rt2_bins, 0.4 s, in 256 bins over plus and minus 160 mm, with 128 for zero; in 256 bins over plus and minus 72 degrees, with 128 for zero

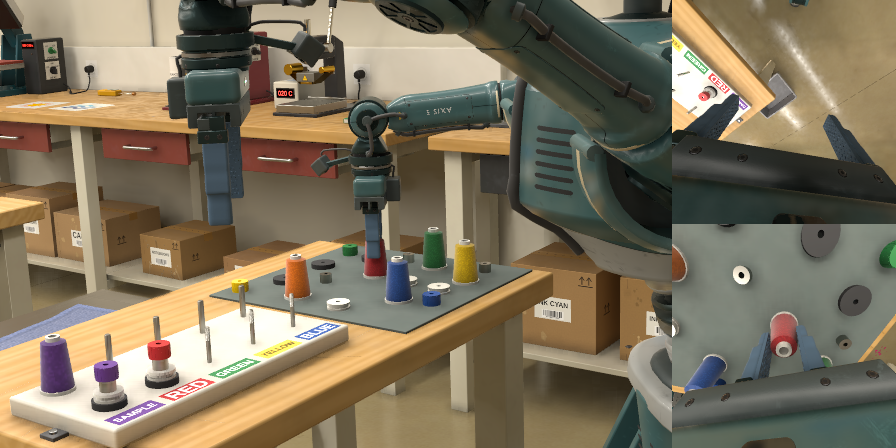R 294 -583 47, 0 0 -100, -13 -99 0, 32. L 448 130 280, 0 0 -100, 0 100 0, 110. Base. Camera 339 1143 479, 1 -98 -22, -100 0 -5

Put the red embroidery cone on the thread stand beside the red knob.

0 129 130 151 128 128 129 199 128 128 128 128 128 128 0 128 128 128
